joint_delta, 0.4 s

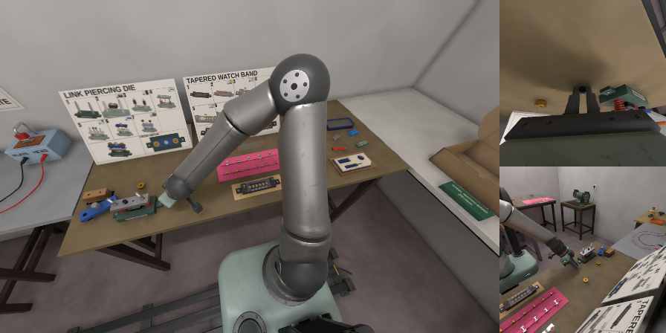R joints 11 32 68 134 -104 28 92, 373 350 17, 40 42 -82, -72 69 0, 12. Torso joints 380. Base. Camera 6 133 585, 60 -14 -79, -23 -97 0

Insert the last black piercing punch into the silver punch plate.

R549432541503613454416489 B500500500
